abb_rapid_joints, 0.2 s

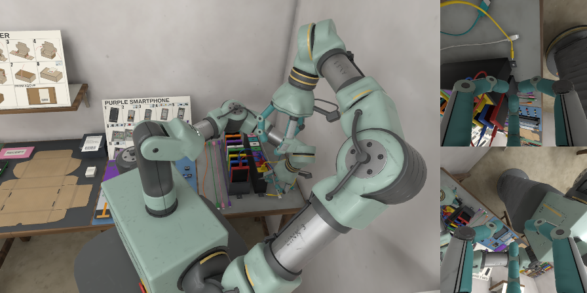R joints 146 14 -103 82 -71 132 27, 320 -31 563, -26 2 -97, -96 10 26, 44, tips 0 -30 147, 26 15 146, -26 15 146. L joints 94 11 -113 74 -123 110 -74, 549 132 123, -6 37 -93, -19 -92 -35, 19, tips 0 17 133, 15 -9 133, -15 -8 133. Torso joints 422. Base. Camera -95 -379 1002, 44 61 -66, 82 -57 2
T_ROB_R: MoveAbsJ [146.0,13.9,-103.4,82.1,-70.5,131.5,27.1], vmax, fine, tool0;
T_ROB_R: g_MoveTo 43.6;
T_ROB_R: Set_thumb [0.0,-29.6,146.8];
T_ROB_R: Set_index [26.0,15.0,146.5];
T_ROB_R: Set_middle [-25.7,15.1,146.4];
T_ROB_L: MoveAbsJ [93.5,11.1,-112.9,74.4,-123.1,109.9,-73.6], vmax, fine, tool0;
T_ROB_L: g_MoveTo 18.7;
T_ROB_L: Set_thumb [0.0,17.3,132.7];
T_ROB_L: Set_index [14.9,-8.8,132.7];
T_ROB_L: Set_middle [-15.2,-8.4,132.8];
Set_torso [422.3];
Set_base [0.0,0.0,0.0];

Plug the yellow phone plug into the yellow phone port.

T_ROB_R: g_MoveTo 43.7;
T_ROB_R: Set_thumb [0.0,-29.7,146.8];
T_ROB_R: Set_index [25.7,15.4,146.4];
T_ROB_R: Set_middle [-25.7,15.2,146.3];
T_ROB_L: MoveAbsJ [88.1,11.8,-113.7,72.4,-125.2,104.9,-71.7], vmax, fine, tool0;
T_ROB_L: Set_thumb [0.0,17.1,132.1];
T_ROB_L: Set_index [14.4,-8.6,132.1];
T_ROB_L: Set_middle [-14.7,-8.4,132.4];
Set_base [0.0,-0.2,0.0];
